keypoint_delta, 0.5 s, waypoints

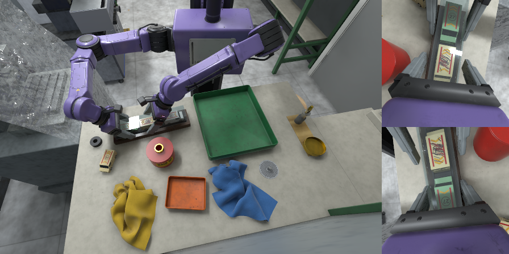R -272 641 367, 48 87 13, 26 0 -97, 72. L -193 632 391, -57 80 -16, -27 0 96, 88. Base. Camera 683, -2 87 50, 100 2 0

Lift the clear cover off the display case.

R501511500498500504501500496 L498501496501500501501500501 B500500500
